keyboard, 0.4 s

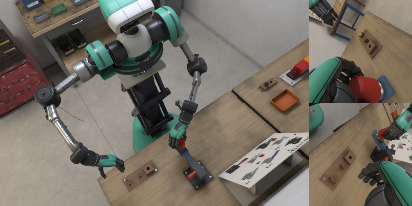R -350 1107 348, 5 91 -42, 83 19 53, 67, tips 14 6 124, 21 88 125, 4 87 125, -13 88 121, -27 88 110. L -16 1165 511, 17 93 -31, 86 1 51, 49, tips 13 -16 124, 22 -80 125, 3 -81 125, -13 -74 121, -28 -75 109. Base. Camera 2166, -11 83 55, 99 13 0

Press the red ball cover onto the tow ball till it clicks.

L> a4 f2 s2 x14
